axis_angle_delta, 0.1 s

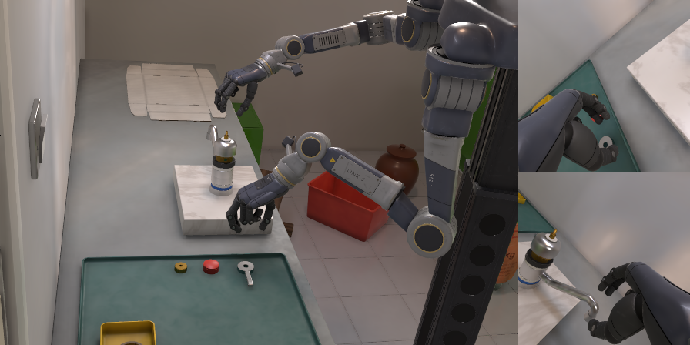R 548 -210 208, 27 21 -94, 74 58 34, 46, tips 15 16 124, 24 77 126, 6 78 126, -10 40 67, -22 40 59. L 437 175 92, 0 0 -100, -95 -30 0, 41, tips 15 -19 124, 24 -75 125, 6 -75 125, -10 -40 66, -21 -39 59. Base. Camera 375 1434 884, 4 -89 -46, -99 -11 11

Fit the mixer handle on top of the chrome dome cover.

right position: 0.0 0.1 0.0; rotation: -0.86 -0.45 0.24 0.1; gripper: 4.6; thumb: 0.0 0.0 0.0; index: 0.0 0.0 0.0; middle: 0.0 0.0 0.0; ring: 0.0 0.1 0.0; little: 0.0 0.0 0.0
left position: -1.7 3.4 -2.1; rotation: -0.21 0.88 0.43 0.3; gripper: 4.2; thumb: 0.0 0.1 0.0; index: 0.0 0.0 0.0; middle: 0.0 0.0 0.0; ring: 0.0 0.0 -0.1; little: -0.1 0.0 0.0
base: 0.0 0.0 0.0
